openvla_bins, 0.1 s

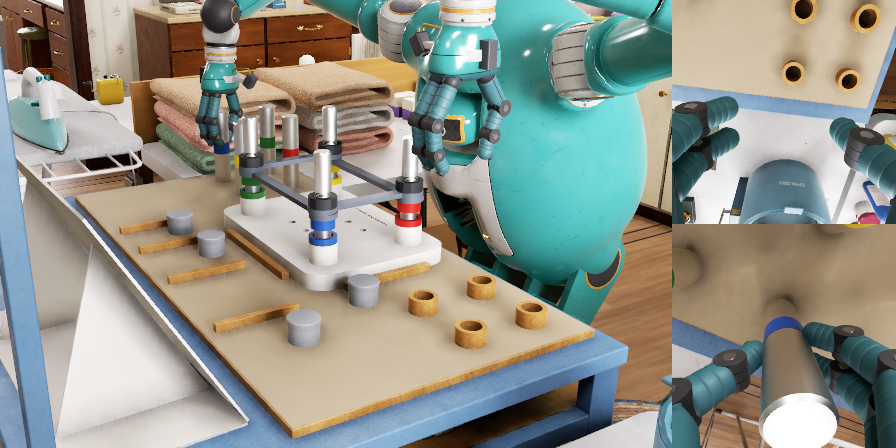R -224 -170 1634, -3 95 31, -48 26 -84, 22, tips 0 -20 145, 12 20 146, -12 19 146. L 143 -81 958, 1 93 36, 81 -21 54, 60, tips 0 39 145, 12 -38 147, -12 -38 147. Base. Camera 516, 0 -94 -35

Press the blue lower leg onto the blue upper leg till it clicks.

128 115 123 128 128 128 12 128 130 126 128 125 126 128 126 126 128 128 128 128 128 128 122 128 128 128 128 128 128 128 128 128 128 128 128
